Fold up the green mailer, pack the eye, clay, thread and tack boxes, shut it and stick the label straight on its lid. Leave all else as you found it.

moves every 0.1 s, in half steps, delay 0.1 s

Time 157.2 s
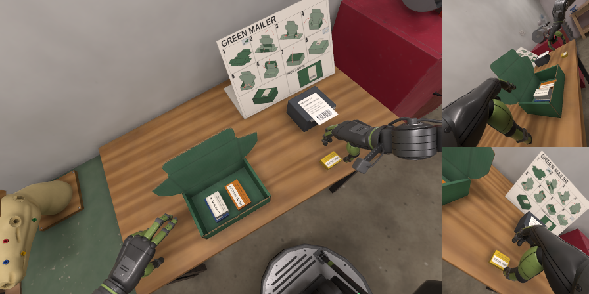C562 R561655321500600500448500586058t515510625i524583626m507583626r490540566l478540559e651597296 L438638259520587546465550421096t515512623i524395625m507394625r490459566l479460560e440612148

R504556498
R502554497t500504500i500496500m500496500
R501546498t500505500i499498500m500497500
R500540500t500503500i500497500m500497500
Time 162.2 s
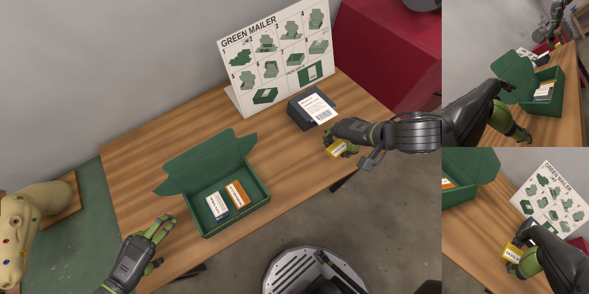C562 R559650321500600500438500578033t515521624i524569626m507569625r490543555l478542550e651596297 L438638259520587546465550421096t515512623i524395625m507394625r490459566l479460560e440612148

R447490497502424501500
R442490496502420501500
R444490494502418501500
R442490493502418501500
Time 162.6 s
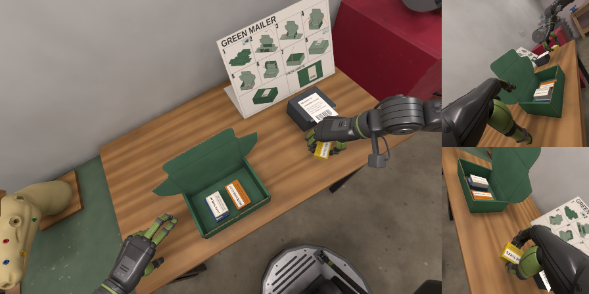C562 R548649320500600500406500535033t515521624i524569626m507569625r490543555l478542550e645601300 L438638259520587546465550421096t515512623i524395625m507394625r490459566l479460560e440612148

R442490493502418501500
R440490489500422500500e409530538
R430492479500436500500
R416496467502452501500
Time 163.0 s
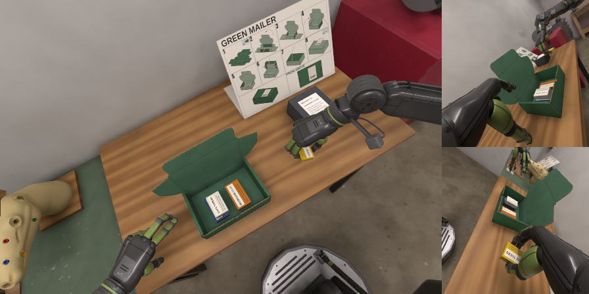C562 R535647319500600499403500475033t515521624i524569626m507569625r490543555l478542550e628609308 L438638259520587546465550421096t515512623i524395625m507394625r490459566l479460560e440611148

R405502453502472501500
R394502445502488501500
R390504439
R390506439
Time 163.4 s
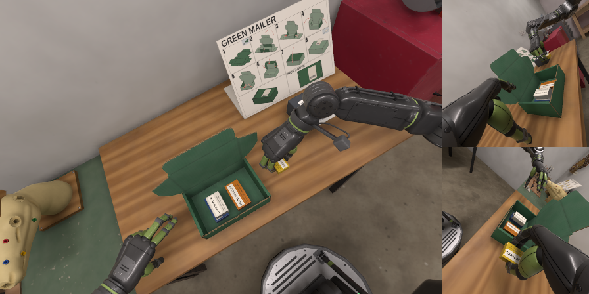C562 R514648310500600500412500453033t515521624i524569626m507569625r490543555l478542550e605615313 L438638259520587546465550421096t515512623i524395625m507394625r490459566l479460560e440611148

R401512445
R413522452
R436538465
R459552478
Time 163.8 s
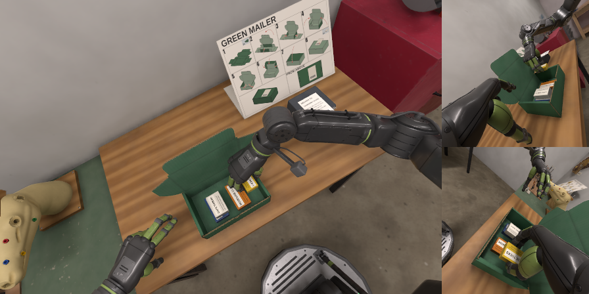C562 R491651298500600500412500453033t515521624i524569626m507569625r490543555l478542550e584618311 L438638259520587546465550421096t515512623i524395625m507394625r490459566l479460560e440611148

R481556492
R494552498
R500538500e497508495
R501522498500500500500t501510499i499495499m499495499e498502499
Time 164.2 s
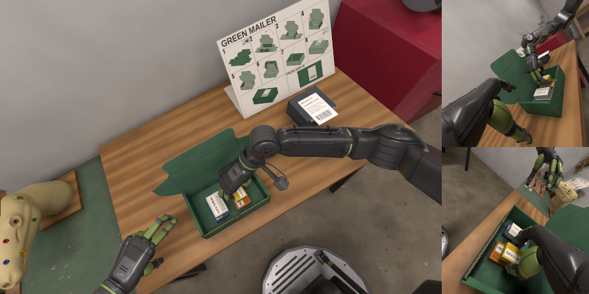C562 R485663296500600500412500453033t515521624i524569626m507569625r490543555l478542550e579623307 L438638259520587546465550421096t515512623i524395625m507394625r490459566l479460560e440611148

R502508501t500503500i500498500m500498500
R503502500t500499500i500501500m500501500
Rt500497500i500503500m500503500
Rt500496500i500505500m500505500
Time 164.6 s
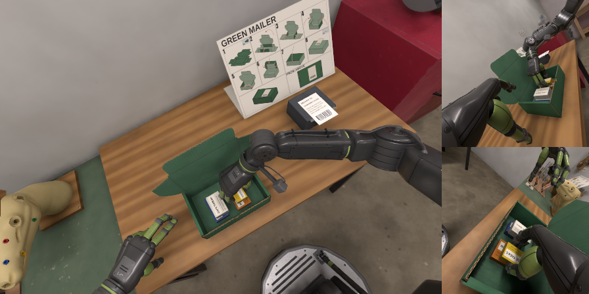C562 R485667296500600500412500453035t515520625i524570626m507570626r490543555l478542550e579624306 L438638259520587546465550421096t515512623i524395625m507394625r490459566l479460560e440611148

Rt500495500i500507500m500507500r500498504l500499504
Rt500499500i500505500m500505500l500499503
Ri500502500r500498507l501498505
Rr500500504l500499502
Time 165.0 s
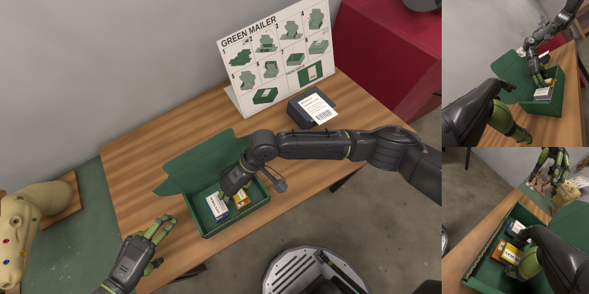C562 R485666296500600500412500453046t515515625i524577626m507577626r490542559l478541553e579624306 L438638259520587546465550421096t515512623i524395625m507394625r490459566l479460560e440611148

Rr500500504l500500502
Rr500500502l500500502
Rr500500502
Rr500500502
Rl500500502
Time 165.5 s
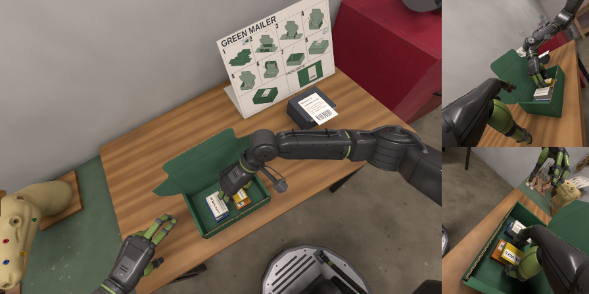C562 R485666296500600500412500453045t515517625i524577626m507577626r490541565l478540557e579624306 L438638259520587546465550421096t515512623i524395625m507394625r490459566l479460560e440611148

Rr500499501
Rl501500501
Rl501500501
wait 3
R504498501
hold
R503498500 Li499499499m499500500r500503508l500501502
Li498499499m498500500r499494534l502503519
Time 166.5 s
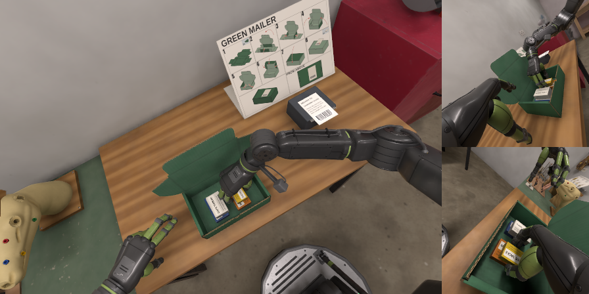C562 R485667296500600500412500453045t515517625i524577626m507577626r490540566l479540560e579624306 L438638259520587546465550421096t515512623i524395625m507394625r490459566l479460560e440611148

Li497499499r497462553l498483543
Lm498500500r498437543l493447543
Lr499449520l490438521
Lr501475502l494455498
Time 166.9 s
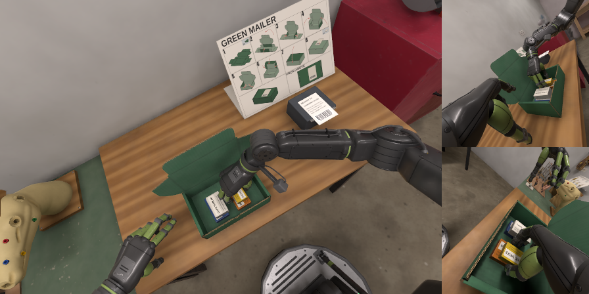C562 R485667296500600500412500453045t515517625i524577626m507577626r490540566l479540560e579624306 L438638259520587546465550421096t515513623i521399626m504394625r487426621l476442605e440611148

Lr500487498l500484495
Ll502494497
Ll501497498
hold
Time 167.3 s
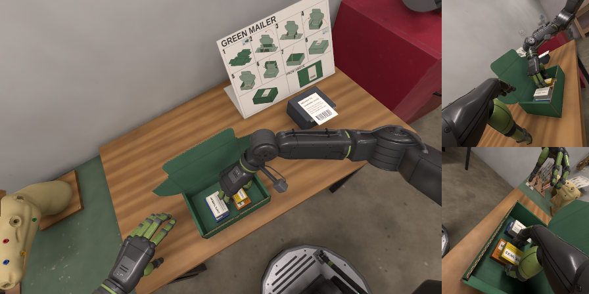C562 R485667296500600500412500453045t515517625i524577626m507577626r490540566l479540560e579624306 L438638259520587546465550421096t515513623i521399626m504394625r487395622l472398604e440611148

hold
hold
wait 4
R503486500 L487490500500490500500
R503474500 L469480504503478500500
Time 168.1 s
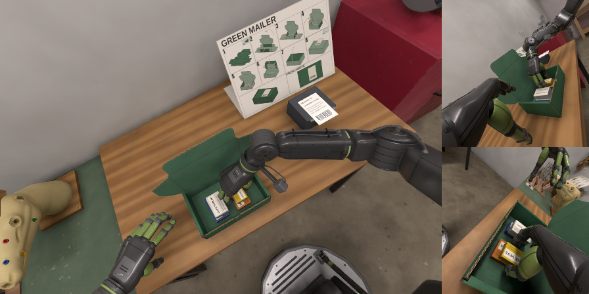C562 R485666296500600500412500453045t515517625i524577626m507577626r490540566l479540560e579624306 L438638259520587546465550421096t515513623i521399626m504394625r487393622l472398604e440611148

R504464498 L460466512503466500500
R507460498t500505500i500494500m500494500 L460454525502458501500
R507460501 L473448535502458501500e482454504
R509466502t500505500i500494500m500494500 L489448540503462500500
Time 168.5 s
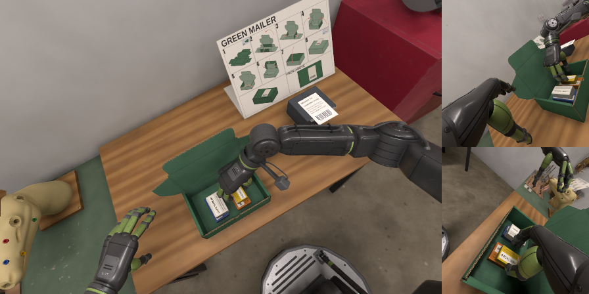C562 R485659296500600500412500453040t515519625i524574626m507574626r490540566l479540560e579621308 L428630263507586551488551415096t515513623i520399626m504394625r487393622l472398604e438606146

R509470502t500501499i500498499m500498499 L497450543503466500500
R510472503502498504500t500508498i499494499m500495498r500500499l500500499 L500450548502466501500
R515474504503498505500t500502500i500499500m500499500r500501500l500499500 L504452554500466500500
R522478507505500509500t500506499i499496499m500496499r500500499l500500499 L506456558500464500500
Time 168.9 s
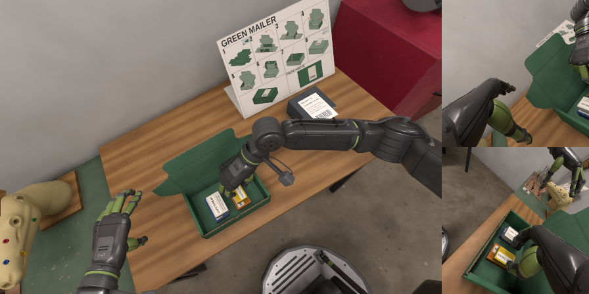C562 R487653296498600501412499452028t515525623i524567625m507568625r490540566l479540559e580619310 L427620273494585552509552415096t515513623i520399626m504394625r487393622l472398603e435602151

R536484513511500521500t500498501i500501500m500501500r500500501l500500501 L511466567500464500500
R548492517517498531500t500508498i499496499m500495498r500500499l500500499 L521476577497466500500
R557500524520496536500t500499500i500501500m500500501r500500501l500500501 L530488579497470500500
R556510523520496536500t500507499i500497500m500496500r500500499l500500499 L536498577497474500500
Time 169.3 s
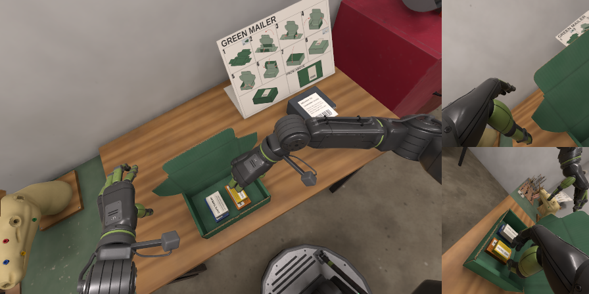C562 R494650300481598511414489451021t515529623i523565625m507566624r490540565l478539559e593621310 L430614288483586548530551419096t515513623i520399626m504394625r487393622l472398603e434613172

R545520517517498531500t500498501i501501501m500501501r500500501l500500501 L546506571497480500500
R530528511511498521500t501509498i500496499m499496498r500500498l501500499 L555510563497486500500
R516538505506498512500t499497501i500501500m500502500r500500501l501500501 L561516552
R506540502t499501501i500497500m500497501 L564516545500498500500
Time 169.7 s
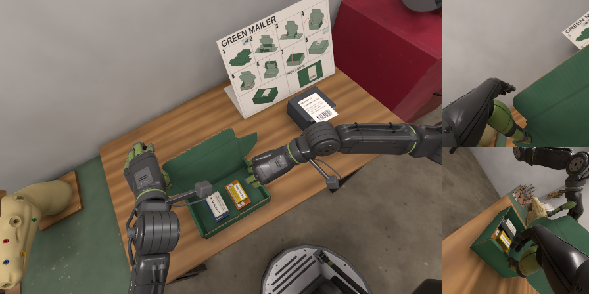C562 R502655304462590521418477447015t516533623i523564624m506564624r490540565l479539559e612624306 L440616303477587543541549423096t515513623i520399626m504394625r487393622l472397603e440619195

R501536498i500498501 L556514536
R500524497t500503501m500496501 L543510526
R500514497t500504500i500496500m500495500 L529508515
R500506497t500504500i500495500m500495500 L520506510
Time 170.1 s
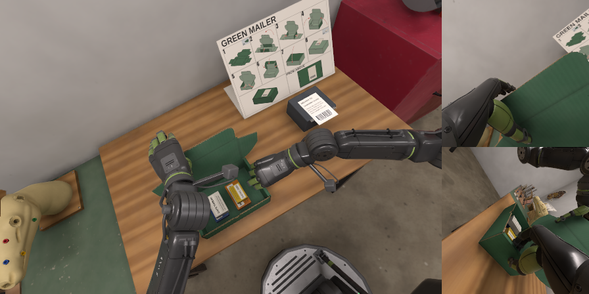C562 R502662304461590521419477447014t515533624i523562625m506561626r490540566l479539560e614627304 L451619311477587543542549423096t515513623i520399626m504394625r487393622l472397603e446623206

Rt500505500i500495500m500494500 L513504505
R501500498t500504500i500499500m500500499 L512502504
R501502498t500502499i500498499m500497498 L509502505e502496507
Rt502516494i498492497m499491496r500500498l500500498 L508500503
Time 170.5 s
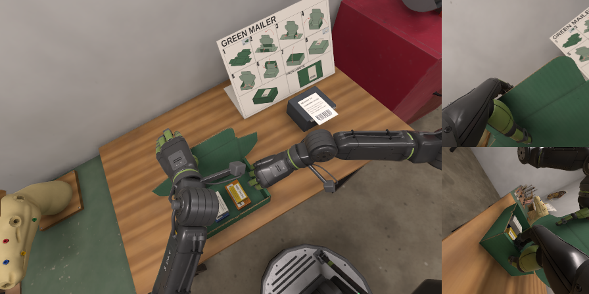C562 R502663304461590521419477447008t515536625i524559626m506559626r490540566l479539560e613627304 L453620313477587543542549423096t515513623i520399626m504394625r487393622l472397603e448624209

Rt504527487i497485494m499484492r500500497
Rt505533483i497482492m499482490r500500497l500500497
Rr500500497
Rt505531484m500482491r500500497l501501497
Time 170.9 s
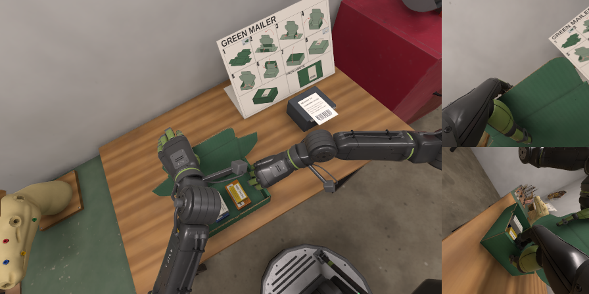C562 R502663304461590521419477447004t514539623i524557625m502557625r490540563l479539557e613627304 L454621313477587543542549423096t515513623i520399626m504394625r487393622l472397603e448623209

Rr500500497
Rr500500497l501501498
Rt504531484m500482490r500500497l500500498
hold
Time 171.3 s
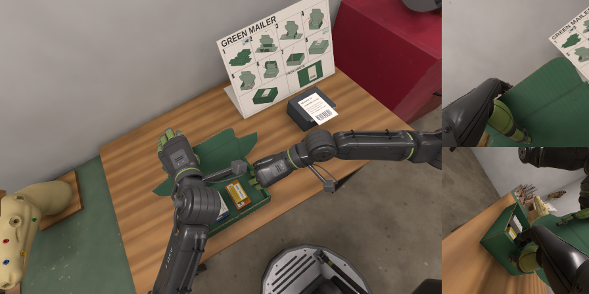C562 R502663304461590521418477447003t516539623i525557625m506557625r490540560l479540554e613627304 L454621313477587543542549423096t515513623i520398626m504394625r487393622l472397603e448623209

Rt503531484r500501498l500500498
hold
hold
Rm495483491r499501499l500501499
hold
hold
Rr500501499l500501499
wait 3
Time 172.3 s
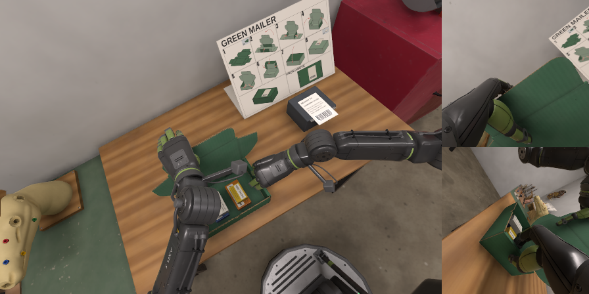C562 R502663304461590521418477447003t516539623i525557625m509557625r490543556l478542551e613627304 L454621313477587543542549423096t515513623i521398625m504394625r487393622l472397603e448623209

hold
hold
hold
Rt504531484m495482490r500501500
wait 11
R502502497 L503502492
R502506497 L508504486502500501500
R502512497t505531484 L512508479503500502500
R502516497 L514510473503500502500
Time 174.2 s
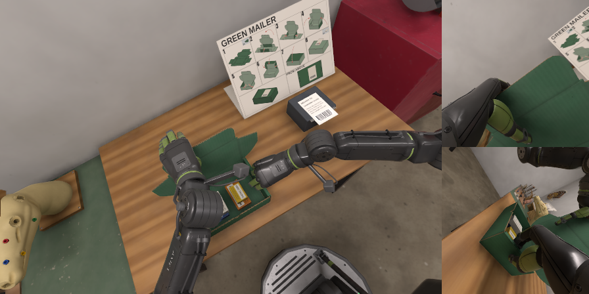C562 R502663304461590521419477447003t516539623i525557625m509557625r490543556l478542551e613627304 L455621312477587544541550424096t515513623i521398625m504394625r487393622l472397603e448624208

R502520497 L516510470506500502500
R502522497500500497500 L517510468508500503500
L517510468509500505500l500498499
R502522497t504531484m496483491 L516512470511500506500
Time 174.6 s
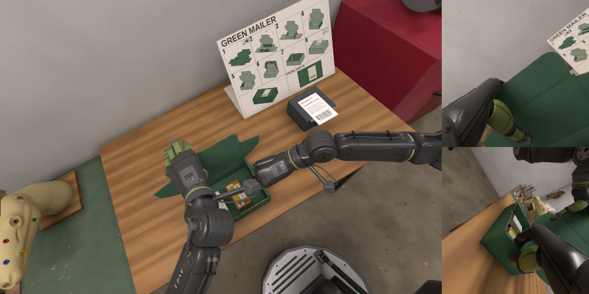C562 R502663304460589521419476447003t516539623i525557625m509557625r490543556l478542551e613628303 L459623305474584548540555426096t515513623i521398625m504394625r487393622l472397603e449628203

L514512475509500505500l500498499
L510510480506500502500
L505506491504500501500
L501506498
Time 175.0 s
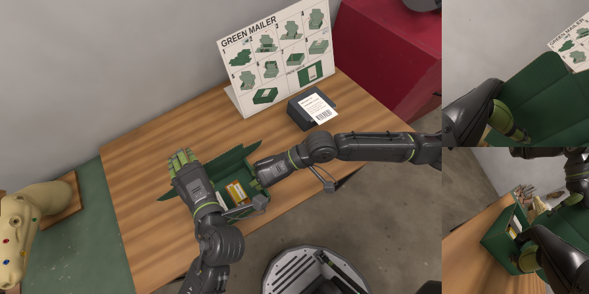C562 R502663304460589521418476447003t516539623i525557625m510557625r490543556l478542551e613628303 L461624300471580553538560430096t515513623i521398625m504394625r487393622l472394601e449632197

hold
hold
Ll500501501
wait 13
Ll501501500
hold
hold
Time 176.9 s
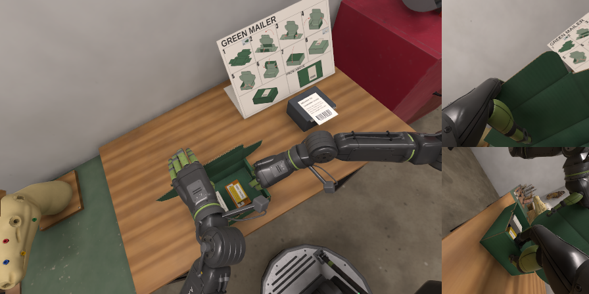C562 R502663304460589521418476447003t516539623i525557625m510557625r490543556l478542551e613628303 L461624300471579553537561430096t515513623i521397625m504394625r487393622l472396602e450632196

Ll499498499
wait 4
Ll500501500
Ll500502501
hold
Ll502506503
Ll501503502
Ll501504502
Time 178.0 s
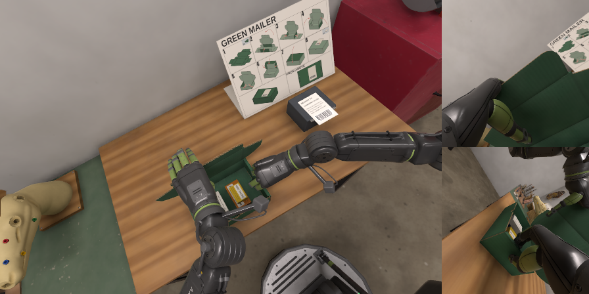C562 R502663304460589521418476447003t516539623i525557625m510557625r490543556l478542551e613628303 L461624300471579553537561430096t515513623i521397625m504394625r487393622l472397602e450632196

L500506500l501505502
L502508494506500502500l502506503
L506514489513500505500e505514471
L505520487521500509500l501503501
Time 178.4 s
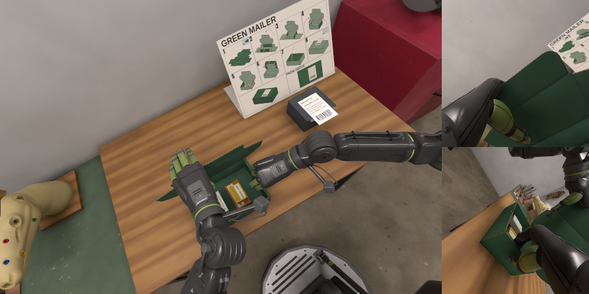C562 R502663304460589521418476447003t516539623i525557625m510557625r490543556l478542551e613628303 L461624300470578555537562431096t515513623i521396625m504394625r487393622l473403605e450633195

L505526487526500513500
L505528491524500511500l500500499
L501530498518500506500l500499500
L496528505509500502500l500499500
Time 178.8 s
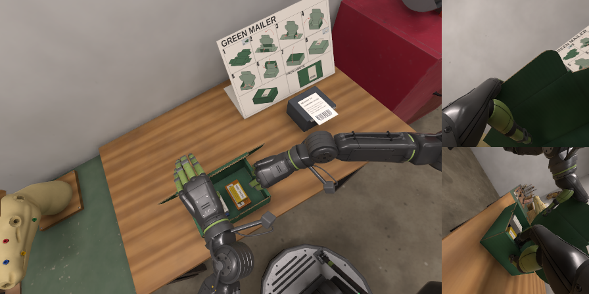C562 R502663304460589522418476447003t515539623i525557625m510557625r490543556l478542551e613628303 L463625297464565567530576442096t515513623i521396625m504394625r487393622l474405606e453638186

hold
hold
L497514508l500499500
hold
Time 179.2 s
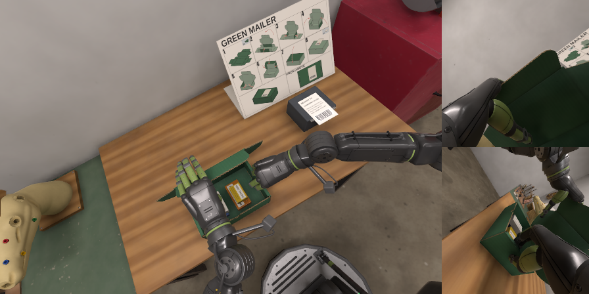C562 R502663304460589522418476447003t515539623i525557625m510557625r490543556l478542551e613628303 L463627297462562569528579445096t515513623i521396625m504394625r487393622l474404606e454639184

hold
hold
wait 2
Ll499499499
Ll499498499
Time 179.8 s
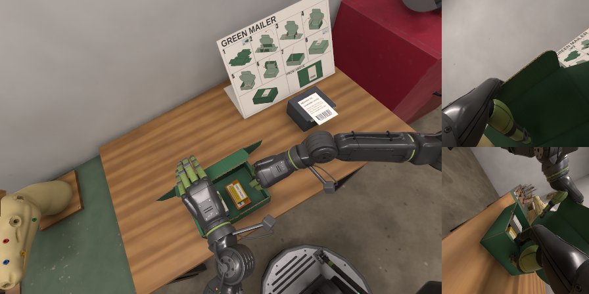C562 R502663304460589522418476447003t515539623i525557625m510557625r490543556l478542551e613628303 L463628297463562569528579445096t515513623i521396625m504394625r487393622l474402606e454640184

hold
L498508503501500498500
L496510505503500500500
L493518509510500503500
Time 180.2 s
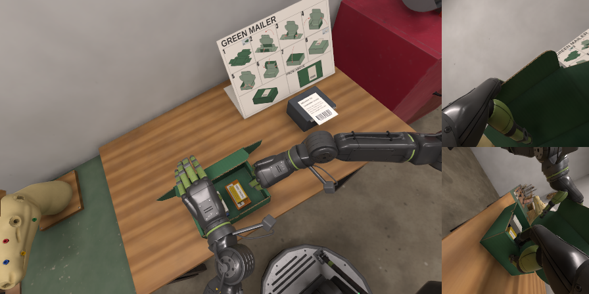C562 R502663304460589522418476447003t515539623i525557625m510557625r490543556l478542551e613628303 L463628297463562569528579445096t515513623i521396625m504394625r487393622l472400605e454640184

L490530515519498508500
L487538520530498513500l500499500e540534485
R502522497 L486540525538500517500e543534490
L486536527536502518500l500499499e538528504
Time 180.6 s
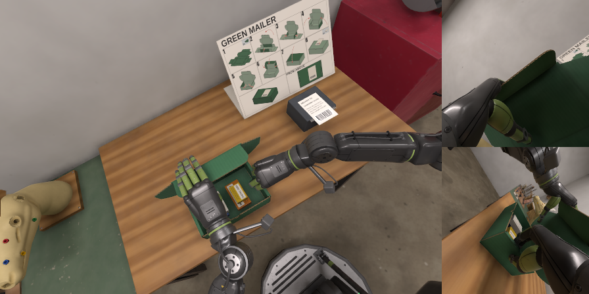C562 R502663304460589522418476447003t515539623i525557625m510557625r490543556l478542551e613628303 L462631299458549576523587457096t515513623i521396625m504394625r487393622l472399604e459644182

L489528524532502515500l500498498e526516515
L493518515518502509500l500498499e513506513
L498508506503500500500i501501500l499496498e503502502
L503492492483500489500i501502501
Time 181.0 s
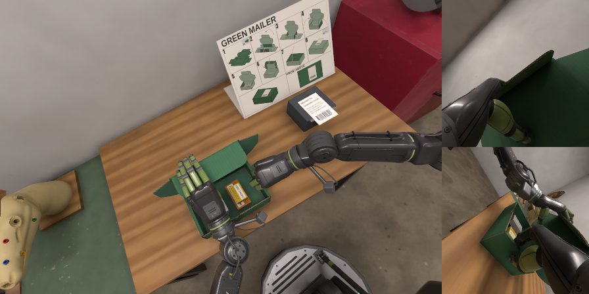C562 R502663304460589522418476447003t515539623i525557625m510557625r490543556l478542551e613628303 L459635304454526585512596476096t515513623i520392623m504394625r487393622l473399604e464648183

L502476481471500482500l499497498
R502518497 L495462471466500481500i501501500
R502512497t503521491i497489496m496488494 L483456464470502484500e444458487
R501502496t500505498i499497499m499497499 L465458460474504487500i500499500e430444476
